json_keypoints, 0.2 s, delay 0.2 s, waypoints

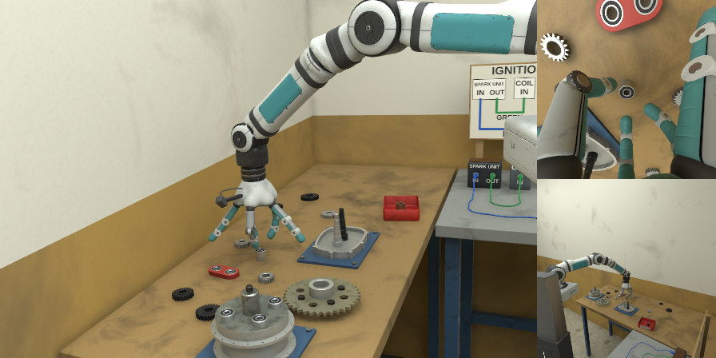R 650 -362 59, 0 0 -100, -15 -99 0, 51, tips 0 -34 147, 109 -35 133, 20 27 146, -20 27 147, -113 -36 129. Camera 449 840 540, 13 -96 -27, -99 -12 -8
{"arm": {"points": [650.1, -362.5, 179.5, 655.1, -327.1, 59.5, 644.8, -397.5, 59.4], "thumb": [0.0, -33.5, 146.7], "index": [108.6, -35.1, 133.1], "middle": [20.1, 27.4, 146.4], "ring": [-19.7, 26.9, 146.9], "little": [-112.9, -36.4, 128.9]}}

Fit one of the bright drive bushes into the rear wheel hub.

{"arm": {"points": [650.1, -363.3, 152.2, 654.8, -336.1, 32.2, 646.8, -391.1, 32.3], "thumb": [0.0, -25.2, 146.7], "index": [112.4, -36.2, 129.2], "middle": [15.9, 22.2, 146.4], "ring": [-14.5, 20.0, 146.9], "little": [-113.1, -36.4, 129.3]}}
